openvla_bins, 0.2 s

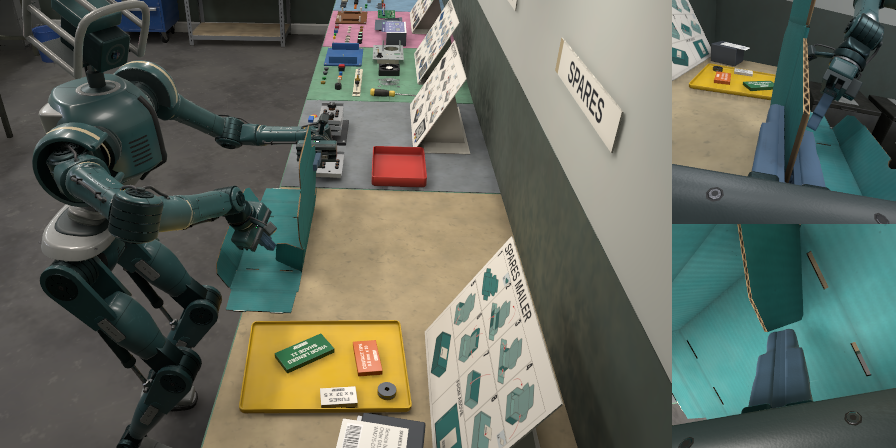R -165 53 1549, 37 50 78, -32 86 -40, 0. L -62 -156 1672, -9 52 -85, -100 -2 9, 3. Base. Camera 944, 0 -84 -54

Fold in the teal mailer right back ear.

100 148 95 150 119 174 0 128 128 128 128 128 128 0 128 128 128
